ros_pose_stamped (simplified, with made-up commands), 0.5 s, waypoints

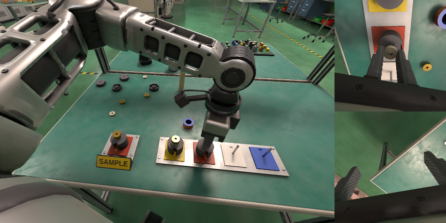R 250 -420 281, 0 1 -100, 20 98 1, 110. L 358 18 81, 0 0 -100, 100 7 0, 21. Base. Head 24 45. Camera 115 33 401, 65 29 -70, 41 -91 0
right_pose: {position: {x: 0.2500, y: -0.4200, z: 0.2815}, orientation: {x: 0.100, y: 0.995, z: 0.003, w: 0.000}}
right_gripper: {position: 0.1100}
left_pose: {position: {x: 0.3580, y: 0.0177, z: 0.0809}, orientation: {x: -0.683, y: -0.730, z: 0.000, w: 0.002}}
left_gripper: {position: 0.0214}
base: {forward: 0.0000, left: 0.0000, turn_left: 0.000}
head: {pan: 0.417, tilt: 0.779}

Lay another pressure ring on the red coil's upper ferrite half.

right_pose: {position: {x: 0.2499, y: -0.4201, z: 0.2814}, orientation: {x: 0.100, y: 0.995, z: 0.003, w: 0.001}}
left_pose: {position: {x: 0.3593, y: 0.0161, z: 0.0777}, orientation: {x: -0.683, y: -0.730, z: 0.000, w: 0.001}}
left_gripper: {position: 0.0189}
head: {pan: 0.415, tilt: 0.778}
